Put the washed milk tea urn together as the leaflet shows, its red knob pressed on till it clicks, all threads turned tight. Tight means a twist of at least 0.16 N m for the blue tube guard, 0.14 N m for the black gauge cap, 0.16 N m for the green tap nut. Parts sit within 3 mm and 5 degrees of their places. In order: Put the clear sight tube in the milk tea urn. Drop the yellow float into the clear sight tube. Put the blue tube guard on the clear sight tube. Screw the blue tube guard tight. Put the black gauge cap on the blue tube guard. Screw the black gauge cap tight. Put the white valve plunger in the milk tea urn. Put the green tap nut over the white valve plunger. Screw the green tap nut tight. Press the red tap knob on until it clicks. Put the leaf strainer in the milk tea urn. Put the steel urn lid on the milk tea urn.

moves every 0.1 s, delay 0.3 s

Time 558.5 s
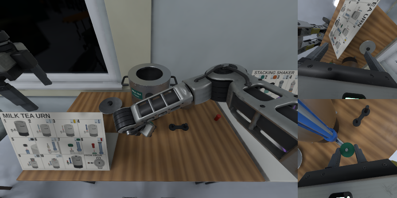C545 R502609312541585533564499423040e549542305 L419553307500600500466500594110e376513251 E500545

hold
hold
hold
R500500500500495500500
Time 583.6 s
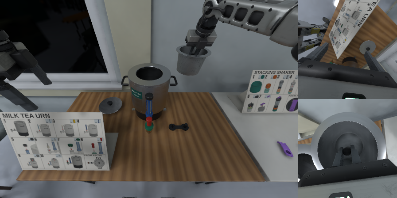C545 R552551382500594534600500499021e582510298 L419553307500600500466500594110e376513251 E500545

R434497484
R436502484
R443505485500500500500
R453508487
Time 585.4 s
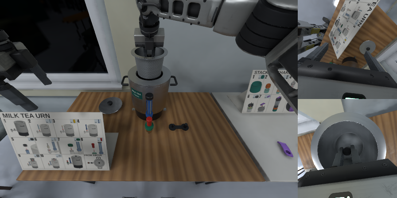C545 R502553369500594535600500499021e555508302 L419553307500600500466500594110e376513251 E500545

R500529500
R500526500
R500522499e501505501
R500518499e500505501
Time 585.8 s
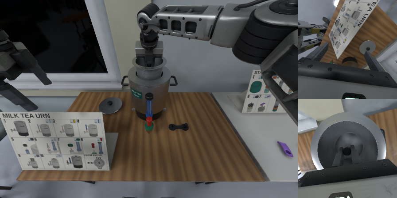C545 R502566370500594535600500499021e557515304 L419553307500600500466500594110e376513251 E500545

R500514500
R500511500
R500507500
R500505499
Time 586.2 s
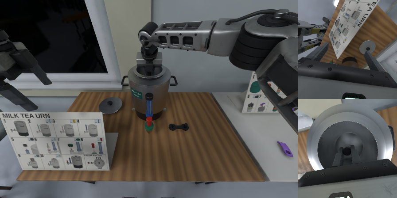C545 R502576369500594535600500499021e557518305 L419553307500600500466500594110e376513251 E500545

hold
hold
hold
R500501500501500499513 L501509508500497499460
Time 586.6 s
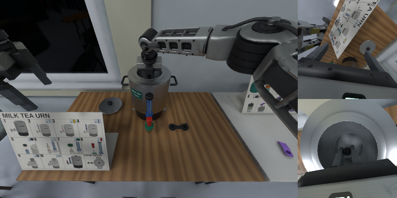C545 R502579369500594535600500499021e558519305 L419553307500600500466500594110e376513251 E500545

R500499500 L503519519501493498460
R499488501 L504530529501488497460
R501476500500499500500 L504537536502484495487
R508468494499497500500 L505543541504481494500
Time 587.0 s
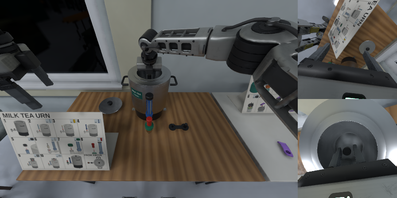C545 R502579369501593535600500499034e557519305 L420557311502600501462500592071e376513253 E500545

R518466486498494500500 L506547544505480494500
R532473475496488500500 L507549546505480495500
R544483466494481499500 L506548547505479495500
R550489462493478499500 L506548546506479495500
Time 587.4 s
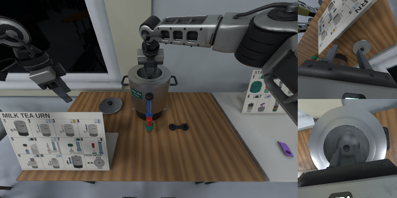C545 R506566367499594535600500504034e563512303 L422575328509599506439501579058e380514263 E500545

R550490460493478498500 L506548546507479496500
R550491459493478498500 L505548547507479496500
R551493459493477497500 L505548547508479496500
R552495460493477496500e545503467 L505549546508479497500
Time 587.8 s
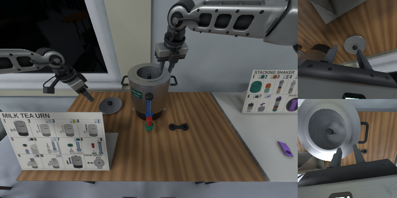C545 R523560353492596526596500529034e583509298 L424594345512598515420501560058e385518274 E500545

R552496460493478496500e540503465 L505548545507480498500
R552497459494478495500 L504543540506485499500
R553498459494477495500 L504536533504491499500
R553499459494477495500 L503527522
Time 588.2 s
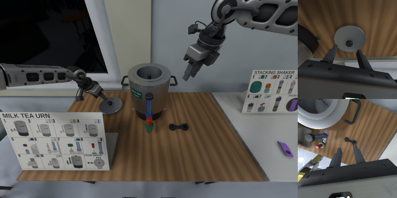C545 R545557336490598515580499559034e605511285 L426615365510596528406500533058e396528288 E500545

R552500461495478495500 L502519512
R546501465496480495500 L501509506
R539502471497483495500 L500503502
R529503479498488496500
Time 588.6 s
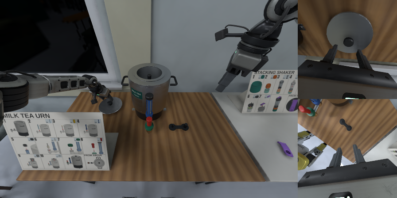C545 R570556316494600504553499585034e623517263 L428630377508594532402501522058e411543297 E500545

R519503486498492497500
R510502493
hold
hold
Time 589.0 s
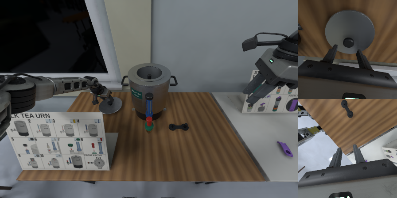C545 R583557306499600501535499594034e628522252 L428631378508594533402500522058e412544298 E500545

hold
L500507501501500500500
L500515502
L500518502
R500500500 L500517501
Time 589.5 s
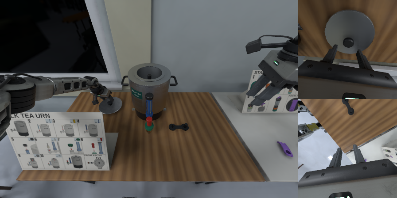C545 R584557306500600501535500594034e628522251 L428631378508594533402500522058e412545298 E500545

L500514500
L500511500
L500506501
L501503501
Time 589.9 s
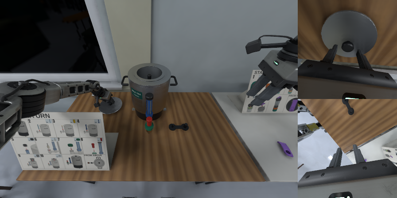C545 R584557306500600500535500594034e628522251 L428639378508594533402500522058e416551298 E500545

hold
hold
L499500500500500501465
hold
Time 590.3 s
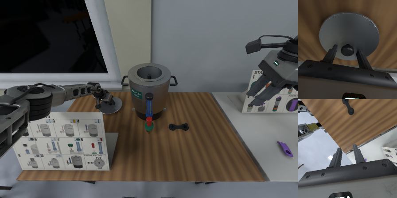C545 R584557306500600500535500594034e628522251 L428641379508594533402500522058e417553298 E500545

hold
hold
hold
hold
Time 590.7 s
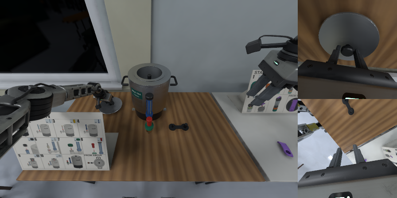C545 R584557306500600500535500594034e628522251 L428641379507594533402499522037e417553298 E500545

L500488500
L500474500
L500458501
L501447500500501500500
L501439502500502499500
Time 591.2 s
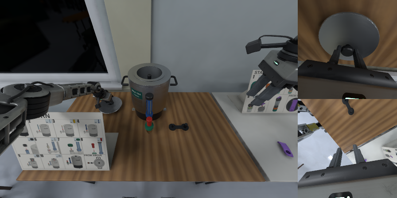C545 R584557306500600500535500594034e628522251 L428636379507594534402499522037e414548298 E500545

Re500500500 L502436503500502499500e487462495
L504435504500502500500e493464497
L506435505500502500500e497466496
L509435506500502500500
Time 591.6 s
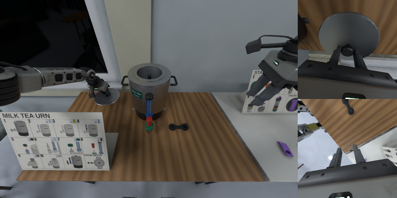C545 R584557306500600500535500594034e628522251 L428611379508594534403500524037e407532296 E500545

L514436506500503500500
L521439506500503500500
L529443505500502500500
L539451502500502500500
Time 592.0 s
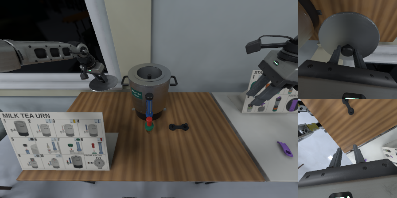C545 R584557306500600500535500594034e628522251 L432583382509594533404499527037e407519295 E500545

L548460499500502500500
L556470495500502499500
L560480492500502499500
L562489488500502500500
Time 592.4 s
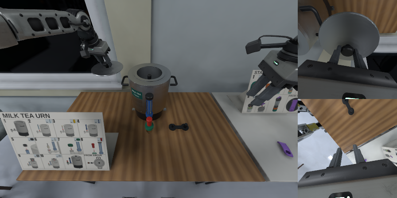C545 R584557306500600500535500594034e628522251 L449562383510594533405500530037e416509297 E500545

L562495486500502500500e531489505
L562499484500502500500e532490504
L560502482500502500500
L554505483
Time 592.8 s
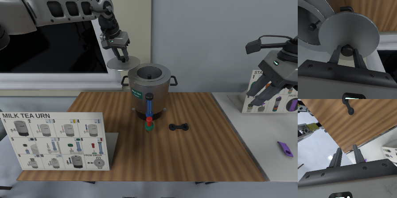C545 R584557306500600500535500594034e628522251 L475556378511594532406500533037e429504300 E500545

L543506486
L528508490
L514509494
L505506498
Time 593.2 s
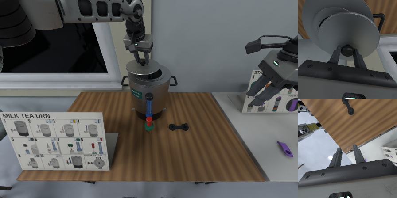C545 R584558306500600500535500594034e628522251 L499558371512594532406500535037e441503301 E500545

hold
hold
hold
hold
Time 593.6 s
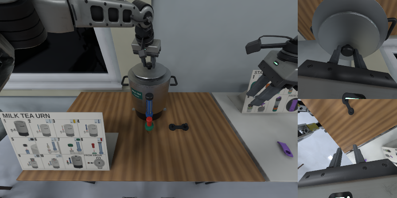C545 R584558306500600500535500594034e628522251 L503561369512594532406500535037e444504302 E500545

L499499501
L500500501
L500503500
L500505500
L500505500
L500505500
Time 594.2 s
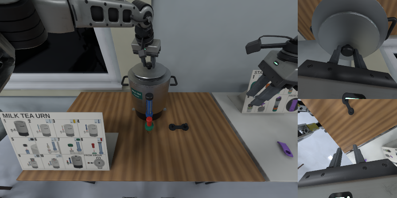C545 R584558306500600500535500594034e628522251 L503561370512594532406500535037e444504302 E500545

L500505499
L500505499
L500504500
hold
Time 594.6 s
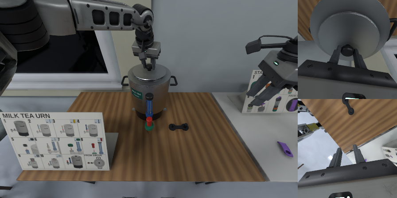C545 R584558306500600500535500594034e628522251 L503564370512594532406500535037e444505302 E500545

hold
L500501500500500500513
hold
hold
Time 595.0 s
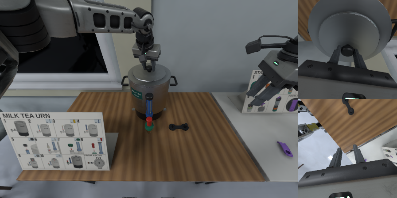C545 R584558306500600501535500594034e628522251 L503565370512594532406500535037e444506303 E500545

hold
L500496500
L500487500
L497476498
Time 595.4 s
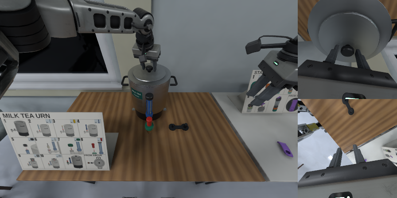C545 R584558306500600500535500594034e628522251 L503566370512594532406500535050e444506303 E500545

L490467493
L481464485500500500520
L471470476
L464478470
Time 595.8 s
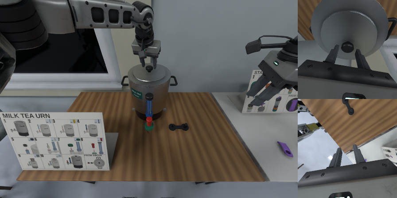C545 R584558306500600500535500594034e628522251 L501558369512594532406500535050e442501301 E500545

L460487466e453482476
L462495465
L467501469
L473504475
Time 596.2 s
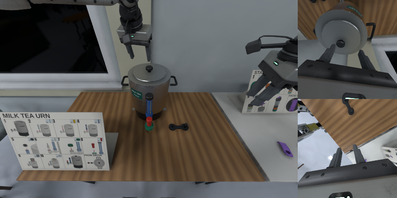C545 R584558306500600500535500594034e628522251 L488546358512594533406500535070e424492292 E500545

L481505482
L488504489
hold
L499501499
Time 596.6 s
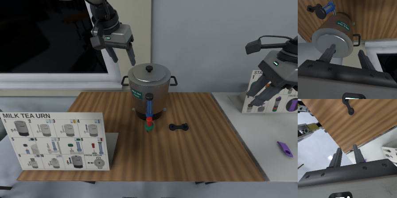C545 R584558306500600500535500594034e628522251 L475547346512594533406500535070e409492284 E500545

L500501500
hold
hold
hold
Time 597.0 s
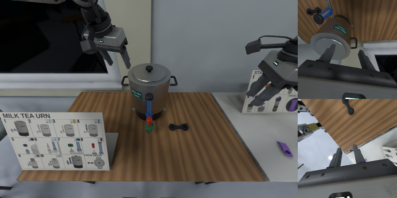C545 R584558306500600500535500594034e628522251 L473547344512594532406500535070e408492283 E500545

hold
hold
hold
hold
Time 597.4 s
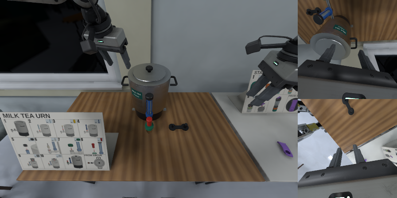C545 R584558306500600500535500594034e628522251 L473547344512594532406500535070e408492283 E500545

hold
hold
hold
hold
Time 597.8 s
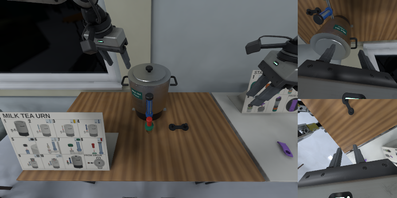C545 R584558306500600500535500594034e628522251 L473547344512594532406500535070e408492283 E500545

done
